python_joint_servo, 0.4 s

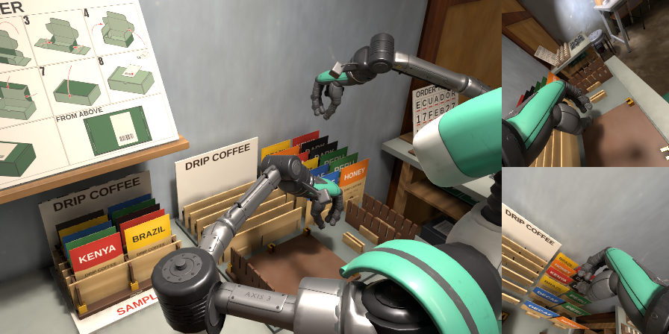R joints 111 47 -76 102 -115 84 -126, 589 -155 315, 14 0 -99, 99 -1 14, 9, tips 15 35 124, 24 59 126, 6 59 126, -10 40 66, -21 40 59. L joints 87 38 -78 107 101 -56 -26, 433 -41 130, -2 -13 -99, -1 99 -13, 10, tips 14 -34 124, 23 -59 125, 7 -60 125, -10 -40 66, -22 -39 60. Torso joints 210. Base. Camera -143 596 784, 69 -50 -52, -58 -81 2
right.servo_j([1.935, 0.816, -1.329, 1.776, -2.000, 1.463, -2.202])
right.gripper.move(0.009)
right.move_thumb(0.015, 0.035, 0.124)
right.move_index(0.024, 0.059, 0.126)
right.move_middle(0.006, 0.059, 0.126)
right.move_ring(-0.010, 0.040, 0.066)
right.move_little(-0.021, 0.040, 0.059)
left.servo_j([1.510, 0.663, -1.360, 1.873, 1.756, -0.984, -0.458])
left.gripper.move(0.010)
left.move_thumb(0.014, -0.034, 0.124)
left.move_index(0.023, -0.059, 0.125)
left.move_middle(0.007, -0.060, 0.125)
left.move_ring(-0.010, -0.040, 0.066)
left.move_little(-0.022, -0.039, 0.060)
torso.move(0.210)
base.move(0.000, 0.000, 0.000)

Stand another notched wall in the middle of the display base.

right.servo_j([1.934, 0.816, -1.329, 1.775, -2.000, 1.461, -2.203])
left.servo_j([1.531, 0.370, -1.435, 1.698, 1.630, -0.905, -0.328])
left.move_thumb(0.015, -0.034, 0.124)
left.move_middle(0.007, -0.059, 0.125)
left.move_ring(-0.010, -0.041, 0.066)
left.move_little(-0.021, -0.038, 0.059)
